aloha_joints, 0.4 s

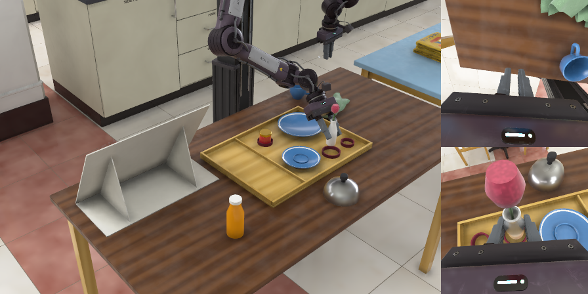R joints 9 37 -70 89 49 -51 56, 457 -239 91, 68 -32 -66, -42 -91 0, 33. L joints -3 57 -44 125 -76 -57 119, 207 227 145, 0 8 -100, -23 -97 -8, 12. Torso joints 926. Base. Camera 1028 -1697 1062, -48 68 -56, 82 58 -1
[-0.057, 0.994, -0.767, 2.180, -1.324, -0.991, 2.072, 0.11, 0.154, 0.646, -1.219, 1.547, 0.862, -0.898, 0.976, 0.30, 0.926, 0.000, 0.000, 0.000]

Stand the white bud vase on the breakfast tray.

[-0.058, 0.994, -0.768, 2.179, -1.321, -0.992, 2.069, 0.11, 0.230, 0.506, -1.284, 1.434, 0.793, -0.836, 0.922, 0.00, 0.926, 0.000, 0.000, 0.000]
